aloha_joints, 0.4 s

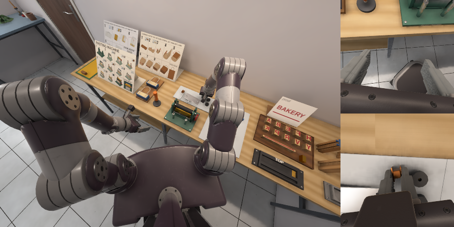R joints 19 53 5 93 -11 10 16, 541 -366 24, 29 -14 -95, -42 -91 0, 17. L joints 10 -7 45 132 104 35 16, 326 110 131, 36 -50 -79, -80 -60 1, 94. Torso joints 693. Base. Camera 9 -11 744, 50 -7 -86, -15 -99 0
[0.174, -0.115, 0.785, 2.307, 1.819, 0.605, 0.277, 1.00, 0.338, 0.931, 0.084, 1.625, -0.194, 0.182, 0.284, 0.18, 0.693, 0.000, 0.000, 0.000]

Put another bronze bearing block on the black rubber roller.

[0.175, -0.116, 0.785, 2.308, 1.818, 0.606, 0.276, 1.00, 0.337, 0.890, 0.076, 1.647, -0.183, 0.210, 0.281, 0.00, 0.693, 0.000, 0.000, 0.000]
